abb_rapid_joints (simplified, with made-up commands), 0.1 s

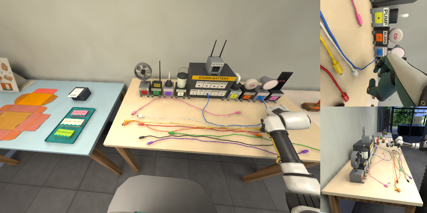R joints 16 47 82 13 -49 -21, 519 -643 68, 12 -72 -68, 99 17 0, 8, tips 18 30 107, 18 64 108, 7 43 74, -10 40 66, -22 39 60. Torso joints 333. Base. Camera 94 1 582, 67 6 -74, 8 -100 -1
MoveAbsJ [15.9,47.1,82.3,13.4,-49.2,-21.4], v10, fine, tool0;
g_MoveTo 8.3;
Set_thumb [17.7,30.2,106.6];
Set_index [17.7,63.7,108.0];
Set_middle [6.5,43.4,74.0];
Set_ring [-10.2,40.5,65.8];
Set_little [-21.7,39.4,59.8];
Set_torso [332.7];
Set_base [0.0,0.0,0.0];

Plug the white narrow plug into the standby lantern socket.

MoveAbsJ [16.1,44.5,78.3,11.4,-45.4,-22.2], v200, fine, tool0;
g_MoveTo 8.5;
Set_thumb [17.3,30.0,106.6];
Set_index [17.6,63.9,107.8];
Set_middle [6.5,43.8,73.7];
Set_ring [-10.2,40.5,65.9];
Set_little [-21.3,39.5,59.8];
